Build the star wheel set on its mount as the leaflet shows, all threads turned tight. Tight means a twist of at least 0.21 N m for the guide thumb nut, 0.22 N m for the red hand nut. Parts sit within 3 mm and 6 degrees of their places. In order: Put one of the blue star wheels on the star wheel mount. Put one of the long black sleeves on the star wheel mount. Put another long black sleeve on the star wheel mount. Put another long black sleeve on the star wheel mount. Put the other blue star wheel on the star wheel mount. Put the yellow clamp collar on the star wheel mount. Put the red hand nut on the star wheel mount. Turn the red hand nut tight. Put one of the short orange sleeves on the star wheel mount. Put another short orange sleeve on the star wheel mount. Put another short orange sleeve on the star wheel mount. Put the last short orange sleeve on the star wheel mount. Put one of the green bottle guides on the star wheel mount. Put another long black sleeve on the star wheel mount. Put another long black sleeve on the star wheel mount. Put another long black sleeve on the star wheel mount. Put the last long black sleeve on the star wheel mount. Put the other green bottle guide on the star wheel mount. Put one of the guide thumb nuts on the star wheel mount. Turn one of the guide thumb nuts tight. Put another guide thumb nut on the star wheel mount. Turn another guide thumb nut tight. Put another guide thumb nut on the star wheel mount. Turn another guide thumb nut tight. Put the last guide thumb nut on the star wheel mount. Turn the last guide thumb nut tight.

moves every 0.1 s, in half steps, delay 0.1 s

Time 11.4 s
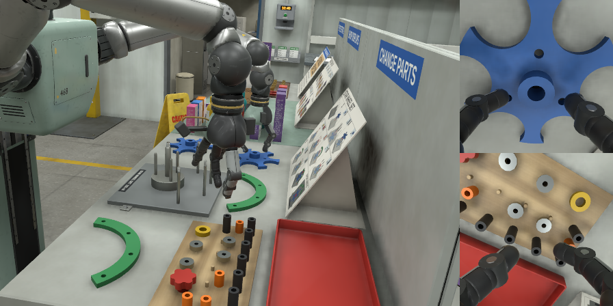C520 R502586440500600500461500592030t500475645i523602629m500523647r477602629e431494418 L528614582500600500597500526048t500534645i523399630m500468646r477399630e470515621

R508560559 L497512499t500489500m500511500
R507554552e540542515 L497504499t500497499i500499499m500504499r500499499
R507546545 Lt500493498i500501501m500510497r500501501
R507540538 Lt500490497i500504503m500516495r500504503
R505532530 Lt500487496i500507505m500518494r500507505
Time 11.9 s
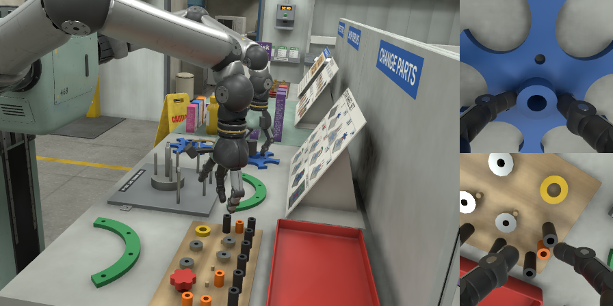C520 R505601455500600500461500592030t500475645i523602629m500523647r477602629e440503422 L528617582500600500596500527032t500526645i523400631m500477646r477400631e471517621

R502522522 Lt500487496i500507505m500518494r500507505
R500512514 Li500507505r500507505
Li500507504r500507504
Li500507504r500507504
Li500507504r500507504
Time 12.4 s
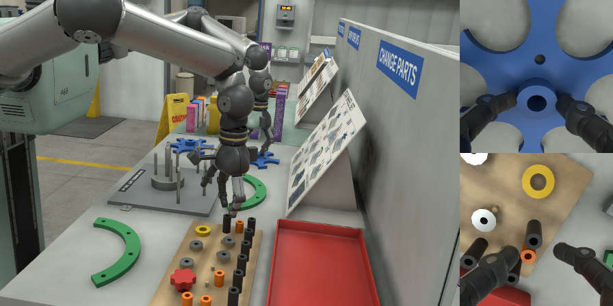C520 R506605459500600500461500592030t500475645i523602629m500523647r477602629e444506425 L528617582500600500596500527031t500525644i523411639m500477646r477411639e471517621

Li500507504r500507504
Li500507504r500507504
R498498497 Li500506503r500506503
hold
R498498497
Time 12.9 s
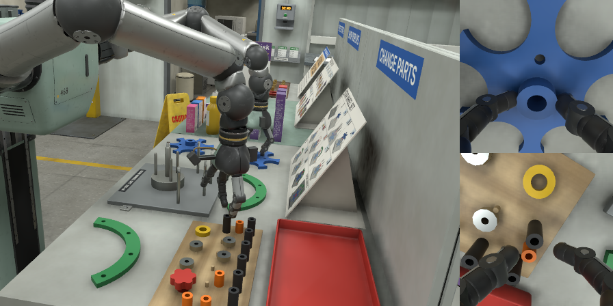C520 R506605459500600500461500592030t500475645i523602629m500523647r477602629e444506424 L528617582500600500596500527031t500525644i523420644m500477646r477420644e471517621

hold
hold
hold
L497478499500498500500
L492456495500494500500
L481440481500486500500
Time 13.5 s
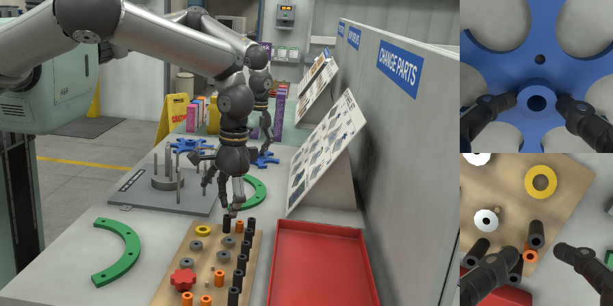C520 R506605458500600500461500592030t500475645i523602629m500523647r477602629e444506424 L528616582500600500596500527031t500525644i523421645m500477646r477421645e471516621

L466438467500478500500
L449436452500472500500e491468494
L439436439501468502500e490456485
L435440434501466502500e491454478
L432444432500464500500e489450474
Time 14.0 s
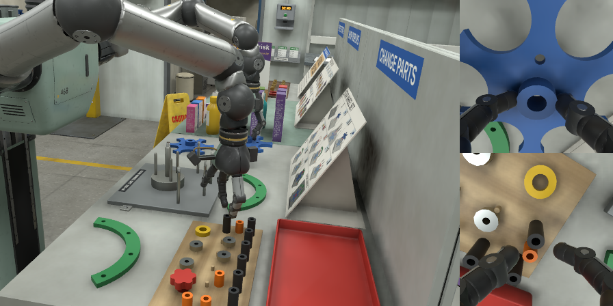C520 R506605458500600500461500592030t500475645i523602629m500523647r477602629e444506424 L518599572500600500588500547031t500525644i523422645m500477646r477421645e467507622

L429448431500466500500e488452470
L428448429501466502500e490452461
L428452427501464502500e491454459
L427454425500464500500e491458459
L427456428500466500500e486456455
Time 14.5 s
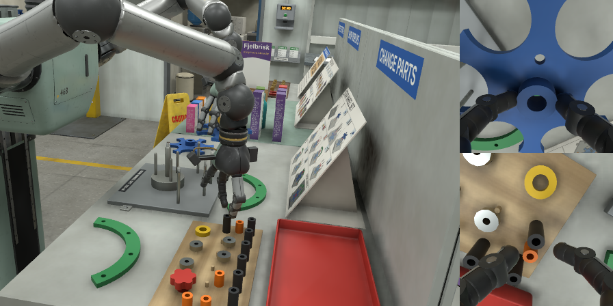C520 R506605458500600500461500592030t500475645i523602629m500523647r477602629e444506424 L500585552501600500568499573031t500525644i523422645m500477646r477421645e463494614

L428458429498466501500e487460452
L427458425498464501500e494472452
L427462425500464500500e499480449
L430466428500468500500e499484446
L434472435498470501500e499486449
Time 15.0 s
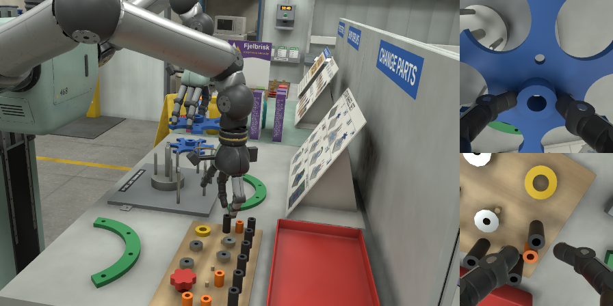C520 R506605458500600500461500592030t500475645i523602629m500523647r477602629e444506424 L480574532501600500541499591031t500525644i523422645m500477646r477421645e460484601

L441478443498472501500
R497498502 L449486452498478501500
L464502466500484500500
L478514480500490500500
L490510492498494501500
